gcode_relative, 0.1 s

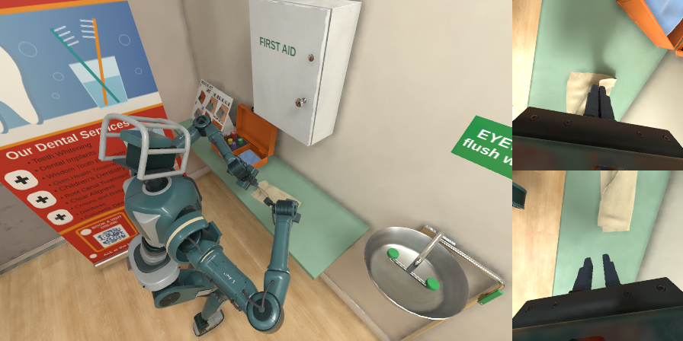R 416 -294 123, 41 24 -88, 77 43 47, 20. L 448 -2 66, 49 7 -87, 85 19 50, 2. Base. Camera -4 -684 935, 41 60 -69, 81 -59 -4

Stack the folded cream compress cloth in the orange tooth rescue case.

T2 G91 G1 X-3.1 Y-1.5 Z-3.7 A1.0 B-1.8 C0.3 S0.4
